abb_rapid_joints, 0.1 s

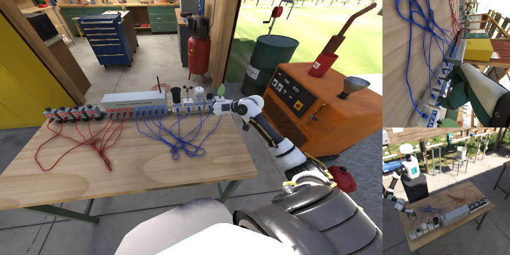R joints 8 49 109 68 -54 -79, 535 -376 136, 70 -20 -68, 27 96 0, 29, tips 15 17 124, 15 77 125, 6 44 74, -10 40 66, -21 39 60. Torso joints 395. Base. Head -22 48. Camera 70 -35 635, 61 -25 -75, -37 -93 0
MoveAbsJ [8.0,49.3,108.7,68.2,-54.2,-78.6], vmax, fine, tool0;
g_MoveTo 28.8;
Set_thumb [15.4,16.5,124.1];
Set_index [15.1,76.6,125.3];
Set_middle [6.2,43.9,74.0];
Set_ring [-9.9,40.5,66.0];
Set_little [-21.2,39.3,59.7];
Set_torso [394.9];
Set_base [0.0,0.0,0.0];
Set_head [-21.9,48.0];

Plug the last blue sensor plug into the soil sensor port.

MoveAbsJ [8.1,49.2,108.5,68.3,-54.2,-78.8], vmax, fine, tool0;
g_MoveTo 28.1;
Set_thumb [15.5,16.6,124.1];
Set_middle [6.2,43.5,73.4];
Set_ring [-10.0,40.2,65.5];
Set_little [-20.9,39.3,59.7];
